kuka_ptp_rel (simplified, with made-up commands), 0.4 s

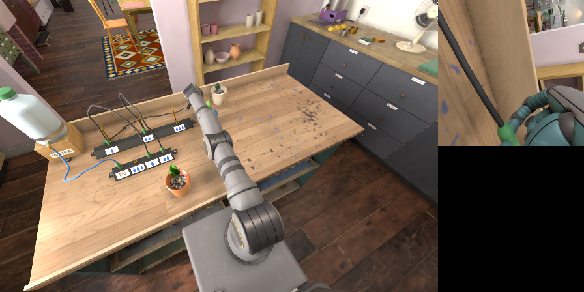R joints 4 81 5 15 -39 40 4, 761 -120 41, 12 -52 -85, 99 3 12, 3, tips 14 27 90, 17 48 92, 5 37 53. Torso joints 527. Base. Head -25 52. Camera 8 127 632, 56 -26 -79, -42 -91 0

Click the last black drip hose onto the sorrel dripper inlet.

PTP_REL {A1 0.30, A2 -2.64, A3 -0.52, A4 4.12, A5 -0.38, A6 -1.28, A7 1.17}
GRIP(0.0)
